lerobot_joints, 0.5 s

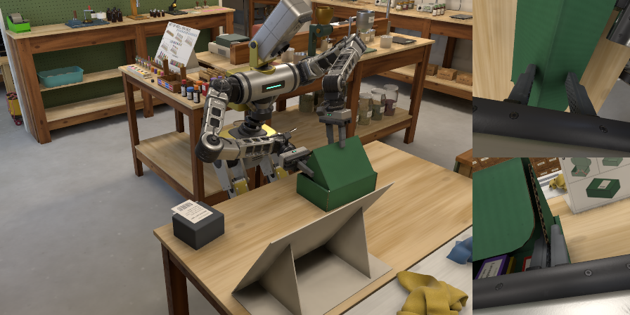R joints 65 41 -99 126 -22 -91 101, 494 -133 105, 99 -6 -14, -7 -100 -4, 2. L joints 124 4 -118 81 118 -70 -24, 487 -17 184, 21 -1 -98, -98 1 -21, 43. Torso joints 374. Base. Camera 1436 -1091 842, -74 50 -46, 57 82 -1
{"right_j1.pos": 65.5, "right_j2.pos": 41.3, "right_j3.pos": -98.9, "right_j4.pos": 125.9, "right_j5.pos": -21.9, "right_j6.pos": -90.6, "right_j7.pos": 101.2, "right_grip.pos": 2, "left_j1.pos": 124.2, "left_j2.pos": 4.5, "left_j3.pos": -117.6, "left_j4.pos": 81.1, "left_j5.pos": 117.5, "left_j6.pos": -69.9, "left_j7.pos": -24.1, "left_grip.pos": 39, "t1.pos": 374.2, "forward.pos": 0.0, "left.pos": 0.0, "turn_left.pos": 0.0}

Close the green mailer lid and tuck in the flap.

{"right_j1.pos": 65.7, "right_j2.pos": 41.4, "right_j3.pos": -98.6, "right_j4.pos": 126.4, "right_j5.pos": -21.4, "right_j6.pos": -90.4, "right_j7.pos": 101.0, "right_grip.pos": 0, "left_j1.pos": 122.1, "left_j2.pos": 3.6, "left_j3.pos": -118.7, "left_j4.pos": 79.3, "left_j5.pos": 115.7, "left_j6.pos": -68.4, "left_j7.pos": -24.6, "left_grip.pos": 34, "t1.pos": 373.8, "forward.pos": 0.0, "left.pos": 0.0, "turn_left.pos": 0.0}
